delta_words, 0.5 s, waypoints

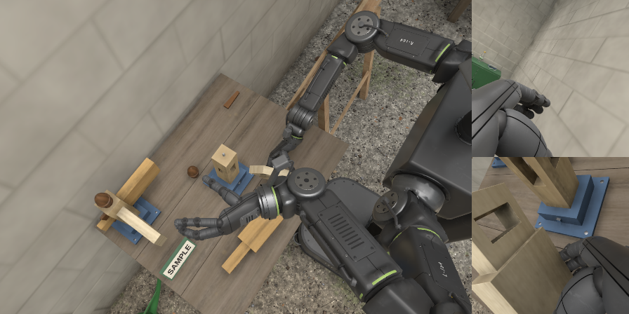R 89 1017 329, 8 38 -92, -73 65 20, 78, tips 4 -9 103, 17 82 104, -1 82 110, -16 80 103, -25 96 80. L -106 568 138, -92 14 38, 40 25 88, 81, tips 13 10 103, 18 -89 104, 3 -90 105, -11 -90 102, -24 -88 86. Base. Camera 1147, -5 93 36, 100 6 0

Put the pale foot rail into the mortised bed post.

R left 19 up 10 near 52 tipnear 17 cw 19 tipright 26 close 15t500532503i501487501m501492500r500486500l502500500 L right 0 tipaway 0 B500500500
